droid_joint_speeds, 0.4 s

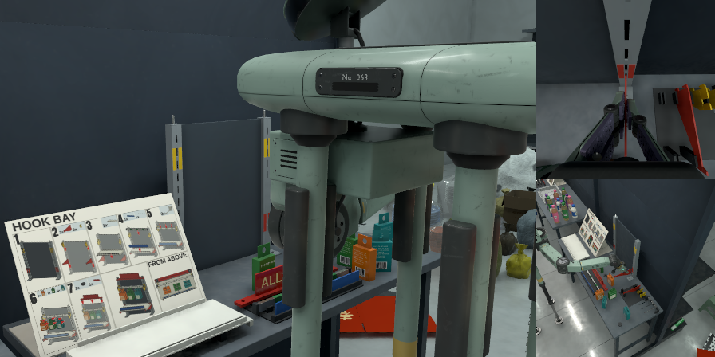R joints 86 97 -96 74 -74 55 166, 762 -469 122, 53 -1 -85, -1 -100 0, 3. Torso joints 616. Base. Camera -389 687 575, 71 -68 -19, -69 -72 0

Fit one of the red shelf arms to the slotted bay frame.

[-0.07, -0.01, 0.00, -0.09, 0.02, 0.03, -0.02, 1.00, 0.000, 0.000, 0.000, 0.000]
